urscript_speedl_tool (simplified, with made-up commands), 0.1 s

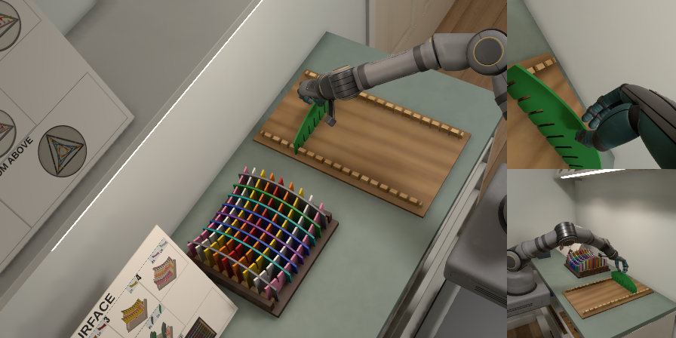R -32 1348 1084, 12 95 28, -84 -5 53, 13, tips 13 27 105, 18 52 105, 3 52 105. Base. Camera 1453, -11 83 55, 99 14 0

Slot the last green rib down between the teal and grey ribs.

speedl(in_tool([0.004, -0.001, 0.016, 0.00, 0.00, 0.00]), a=5)
rq_move(215)
set_thumb([0.000, 0.000, 0.000])
set_index([0.000, 0.000, 0.000])
set_middle([0.000, 0.000, 0.000])
set_base([0.000, 0.000, 0.00])
